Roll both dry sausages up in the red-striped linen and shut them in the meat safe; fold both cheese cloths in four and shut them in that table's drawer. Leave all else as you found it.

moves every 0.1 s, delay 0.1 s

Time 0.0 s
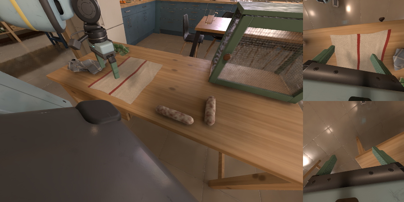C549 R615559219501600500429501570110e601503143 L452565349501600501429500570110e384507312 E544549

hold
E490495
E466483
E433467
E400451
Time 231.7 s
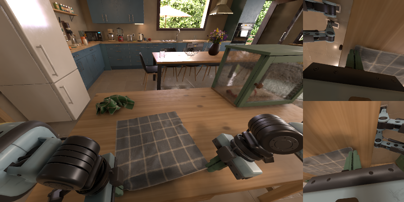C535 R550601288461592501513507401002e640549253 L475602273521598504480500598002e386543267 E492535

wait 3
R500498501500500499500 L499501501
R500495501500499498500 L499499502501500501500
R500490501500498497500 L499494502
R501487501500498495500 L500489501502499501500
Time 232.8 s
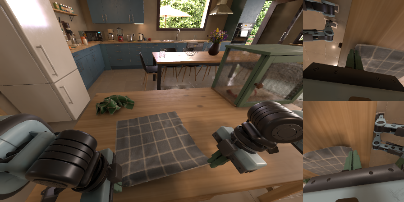C535 R550593289470595500518506402002e637548258 L474596274520598508480497598002e386539267 E492535

R501473502499499497500 L499475501
R500471502499499498500 L499473501
R500471502499499498500 L499471502499500500500e501482496
R500471501498500499500e495488508 L499471502498500500500e501482496
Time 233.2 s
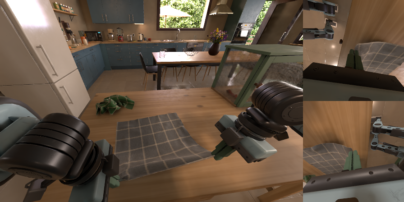C535 R550581290474596499520504402002e635545263 L474585274520598509480495598002e386533266 E492535

R500470501 L500470502498500500500e501482496
R500469502499500499500 L500470502
R501470502499500499500 L499470502499500500500
R500471502499500500500 L499471502498500500500
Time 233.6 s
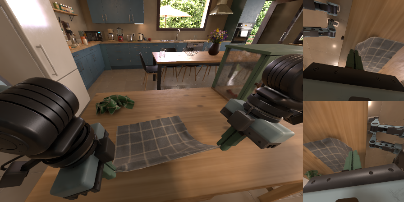C535 R550568290475597497520502402002e632539266 L474572275520598507480497598002e387525264 E492535

R500474501499500500500 L500475501
R500479501499500499500 L500479501
R501485501499500499500 L500485501499500500500
R500490501 L499490501
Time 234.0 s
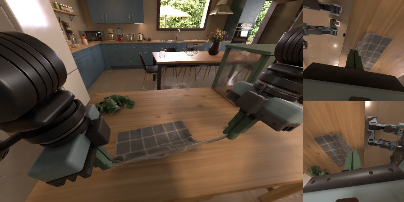C535 R550556291475597496520501402002e629536269 L474561276520598505480499598002e388520263 E492535

R500495501
hold
hold
hold
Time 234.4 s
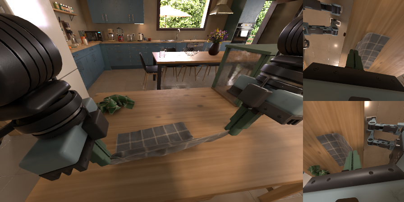C535 R550554291475597495520500402002e629535270 L474558276520598504480500598002e388520263 E492535

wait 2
R500502501499500500500 L499502501
R500506503 L499506502499499500500
R500510506498499500500 L498511504498499500500
R500514509498499499500 L497514506498499500500
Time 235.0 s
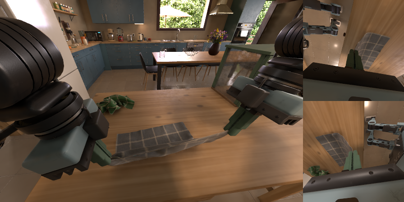C535 R550555292475597494520499402002e629535270 L474559276520598504479500598002e388520263 E492535

R498517513497499499500e497504505 L496517510497499500500e497509501
R497517516496499499500 L495518513496499500500
R497515520495499499500 L495516516495499499500
R496514523494500498500 L494514519494500499500
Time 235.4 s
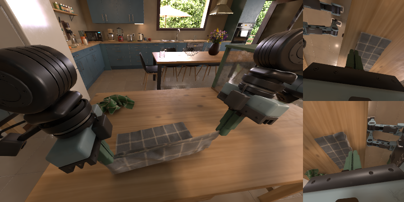C535 R549562297476596489522494403002e627537273 L473566280521598500478505597002e387525264 E492535

R496512526494500498500 L493512522494500499500
R495511528494500498500 L493511524494500499500
R495511527494500498500 L494511524493500500500
R495513527494500498500 L494511523493500500500
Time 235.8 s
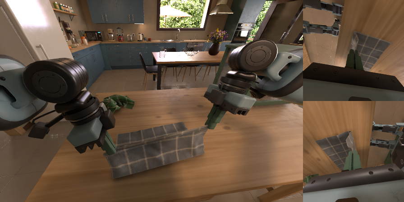C535 R547567307477595480522485404002e621540280 L471571289524597491478514597002e387531266 E492535

R496514526494500498500e482502515 L494512522493500499500e505508506
R495515525494500498500e482502514 L494514521494500499500
R495515525494500498500e481504514 L493515521494500499500
R496517524494500498500e480505514 L494515520494500499500
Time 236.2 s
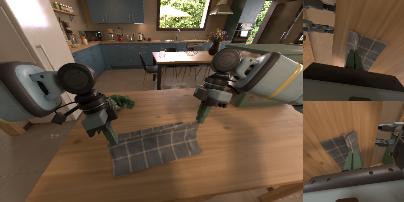C535 R544573318479593471521475406002e613541286 L469576299526595481479524595002e390535269 E492535

R496517522495500498500 L495515519494500499500
R497517521495500498500 L495515517494500500500
R497518520495500498500 L495517516495500500500
R497519518496500498500 L495516515495500500500
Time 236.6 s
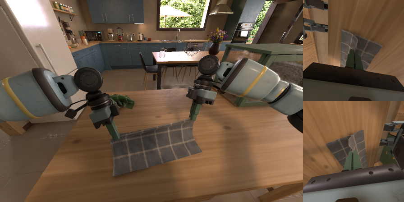C535 R542579327481591462521466408002e604543292 L467581307528592473480533592002e394539272 E492535

R497517516497500498500 L495515513496500500500
R498513513497500499500 L496512511497500500500
R499509510498500499500 L497509508497500500500
R500507507499500499500 L497506505
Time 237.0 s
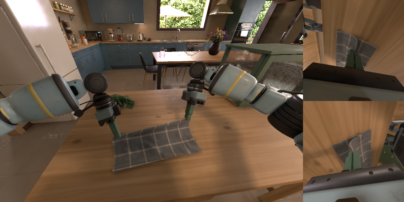C535 R541586334482588457520460411002e596546296 L466587312529590468480539590002e397543274 E492535

hold
hold
hold
hold
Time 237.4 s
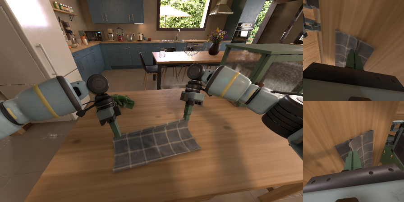C535 R540588335483588456520459411002e594547297 L466589314529590466480540589002e398544275 E492535

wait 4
R501502502 L499502501499500501500
R501503503 L498503502
R501506505500499499500 L498505503498500500500e503499501
R501508507499499499500 L498507505497500500500
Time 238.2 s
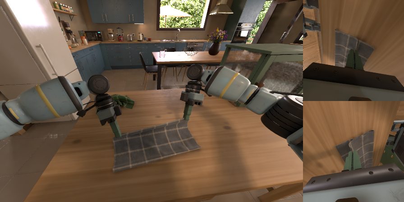C535 R541589336483588456520459411002e594547297 L465589314529589466480541589002e399545275 E492535

R500510509499499498500 L498509506496500500500
R501512510 L498511506496499500500
R501512510500499498500 L497510507496499500500
R501513510499499498500 L497510507496500500500
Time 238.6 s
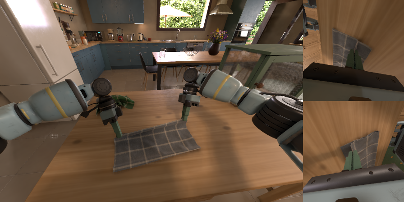C535 R540594340485588454521457412002e589549299 L465594317531587461479546587002e402547277 E492535

R501513508 L497511506496500500500
R501512506 L498511504496500500500
R501509504499500499500 L498509502496500500500
R501507503 L498507501
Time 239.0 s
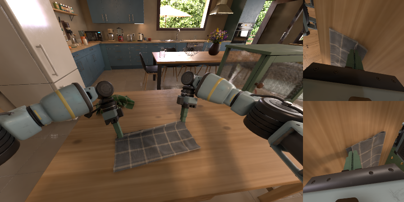C535 R540599343486587453521456413002e584551300 L465598319532584456480551584002e405550279 E492535

R501505502 L498505500498500500500
R502504501 L498504500
R502502501500500499500
R502501501
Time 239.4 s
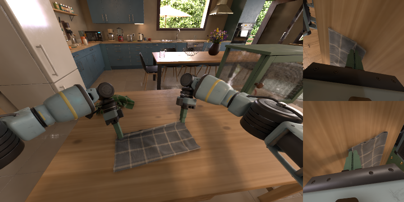C535 R540601343486587452521455413002e582552301 L465599320533583454480553582002e407551279 E492535

hold
hold
hold
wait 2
R502500501500500499507 L498500500500500501510
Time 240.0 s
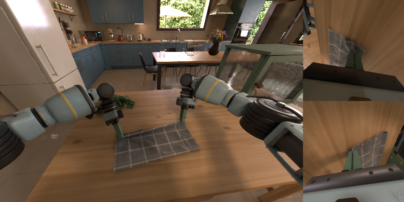C535 R540601343486586452521455413002e582552301 L465600320532583455480553582002e407552279 E492535

L498500501500500501508
R500499502501499500514 L499499502500501500509
R499498502 L500499502
R499497502500500500508 L500498502500500500513
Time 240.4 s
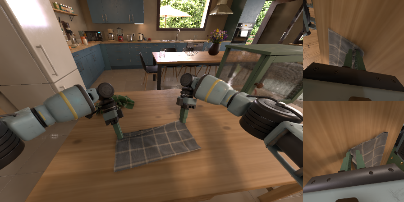C535 R540600344487587452521455413017e581552301 L464599320532583454480553583015e407552279 E492535

R499497502500500500500 L500497503
R499495503502499501507 L499496505500500501506
R499491505503498501500 L499491507
R499487506505497502506 L498487509500500500505
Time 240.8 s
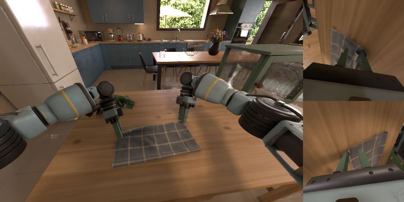C535 R540599344487587453521456413032e581551301 L464598321532583454480553582033e408551280 E492535

R498484507506496503500 L498483511500499500500
R498482507507496503504 L498482510500498500504
R496484505507494503500 L499484507502496501500
R493487503506493503500 L499488503503494503500e493488498
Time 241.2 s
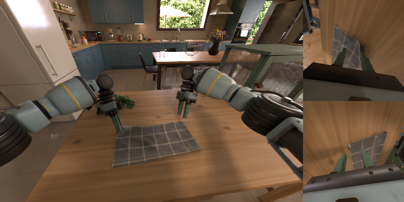C535 R539592347486590459527464411042e582548301 L463591325532583455479553582042e412547281 E492535

R490492499505491503500e501492500 L500493498504491504500
R488495497505490502500 L501496494505487505500
R487497496505489502500 L501498490506485505500
R485499495505489502500 L501499488507484505500
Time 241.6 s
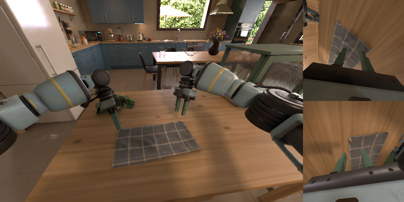C535 R536588347487593466540473412042e582544301 L463587325533587464465547581042e406543279 E492535

R485499494504489502500 L502500488507484506500
R485499494504488502500 L502500488506484506500
R485499494504488502500 L502499488506484505500
R485499494504489502500 L501499488507484505500e483489488
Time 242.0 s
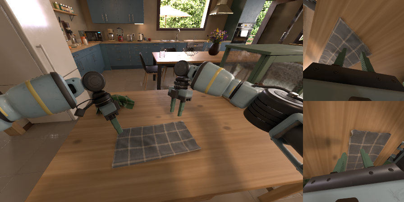C535 R529588345490595470556480419042e581544301 L464587320532593481443535574042e395540273 E492535

R485499495505489502500 L501499488507484506500e486487489
R485499495505488502500 L501499488506484506500e490487491
R485498495504488502500 L501499488506484506500
R485499494504489502500 L500499488506484506500
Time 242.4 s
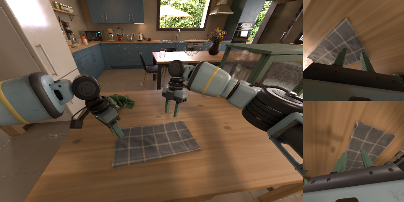C535 R523587343492596475569487429042e580544301 L465586314526596497424522561042e389535269 E492535

R485500494504489502500 L500499488506484506500
R485499495504488502500 L500499488507484506500
R485499495504488502500 L500499488507484506500
R484499494504489502500e494496501 L500498488506484505500
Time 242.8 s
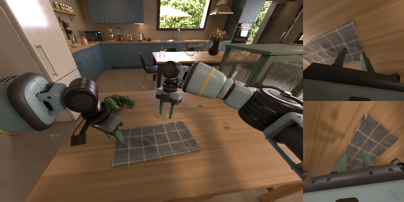C535 R516587341493598479581493442042e577544302 L465587309516598512410510542042e388530267 E492535

R480500492504488502500 L501499488505484504500
R475501491504486501500 L502501488505486503500e505490501
R469503489503485500500 L502503488504487502500e505490501
R465504487502484500500 L502503489503488500500
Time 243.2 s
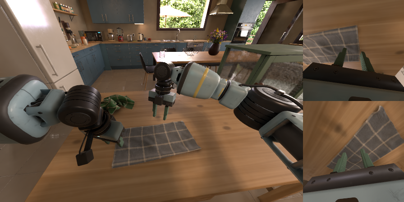C535 R507587338495599484591498458042e573543302 L465587304506597523402501521042e389526267 E492535

R462505485501483499500 L503504490502488499500
R461506485501483499500 L504505490501489499500
R460507485501482499500 L504505490501489498500
R460507485501482498500e459498495 L504505490502489498500
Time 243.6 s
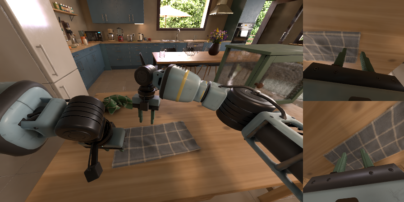C535 R491589331500599485598498482042e559544303 L467588299502596527400501503042e391525267 E492535

R459506484501483498500e459497492 L503505490502489498500
R461505485502483499500e460498491 L503505490502490499500
R465505487501485499500e463499489 L503504491502491499500
R471505489501487499500 L503504493501492499500
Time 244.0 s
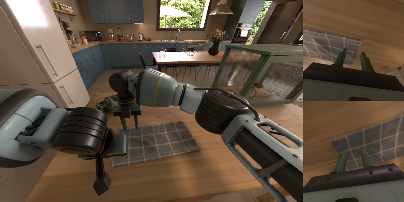C535 R474592325506599487600495508042e541543300 L468591295500595530401504487042e393525269 E492535

R479503493501491500500 L502503495501494499500
R486502495501494500500 L502502496501496499500
hold
R498501499
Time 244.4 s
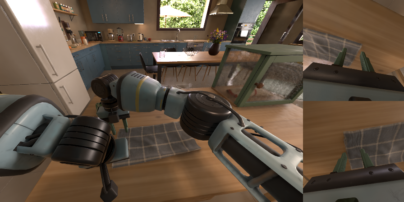C535 R464593321509599489597494523042e530543296 L469592293499595532403506478042e394525270 E492535

hold
hold
R500501501 L499501501
R500503503501501500500 L499503502499501500500
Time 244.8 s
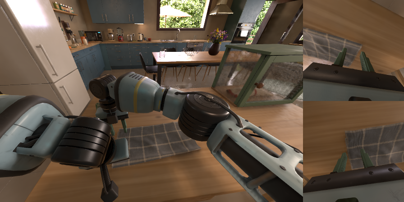C535 R464593321509599490597494523042e530543296 L469592292499595532403506477042e394525270 E492535

R499505505501502500500 L498506503499502500500
R499507506502503501500 L497508504499503499500
R498509507502503501500 L496510505499503499500
R499511507502504501500 L496511505499503500500
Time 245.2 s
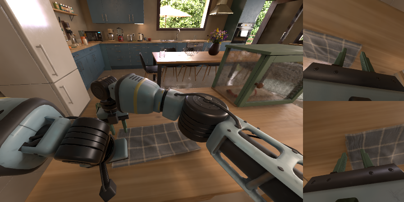C535 R464596323508599492598494520042e529544296 L468595294501595530402507480042e393527270 E492535

R499511506502503501500 L497511504500503500500
R499510505502502501500 L499510504500503499500
R499509503 L499509502
R499508501500501500500 L499508501
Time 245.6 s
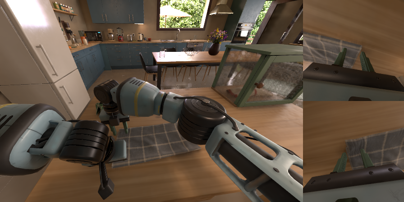C535 R463600326506600494599495516042e529547296 L467599296502595530401507485042e391531269 E492535

R500507500 L500506500
R500506500 L500505500e503498501
R500504500 L500503500e503499501
R500502500 L500503500e502502501
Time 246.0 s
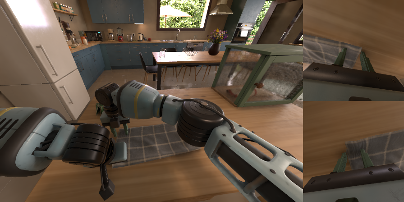C535 R463603326506600494599495515042e529549296 L467602296502595530401507485042e391532270 E492535

hold
hold
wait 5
R501502500500500500495 L501503500499500500495
R502502501500500500490 L502503500499500500490
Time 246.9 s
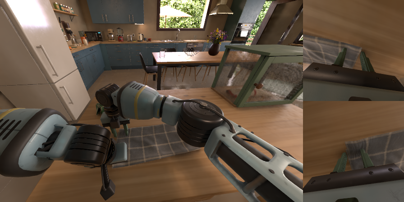C535 R463604326506600494599495515042e529549296 L467602296502595530401507485042e391532270 E492535

R503502501 L503502500500500499500
R504502501500500499496 L504502501500500499495
R504502501 L504502501
R503502501500500500495 L505502501500501499495
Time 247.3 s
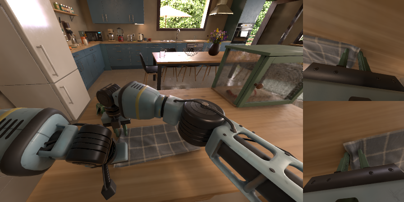C535 R464604326506600494599495515028e530549296 L467602296501596529401506484029e392532271 E492535

R504502501
R504502501499500500496 L504502501500500499495
R503502501 L504502501
R503502501500500500495 L503502500500500499495
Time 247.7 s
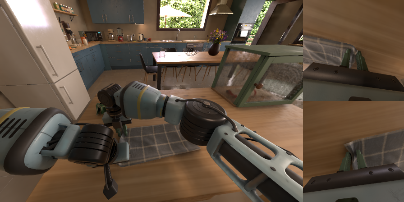C535 R465604326506600494599495515019e531549297 L468602297502596529401506485019e393532271 E492535

R503502501 L503502500
R503503501500500500496 L502502500500500500496
R503503500 L503502500
R503503500499500499496 L502502500500500500497
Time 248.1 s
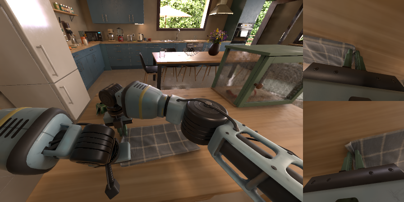C535 R466604327506600494599495515011e532549297 L470602297502595530401507485010e394533272 E492535

R503503501 L503502500
R503503501500500500495 L502502500499500500495
R504503501500500500495 L503502501
R504503501
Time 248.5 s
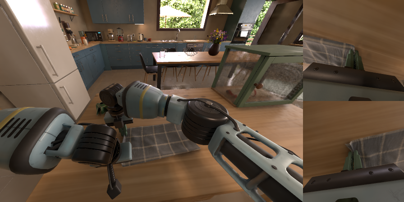C535 R467604327506600494599495515004e533549297 L471602297502595530401507485003e395533272 E492535

L502502500
hold
R501503501500500500490
hold
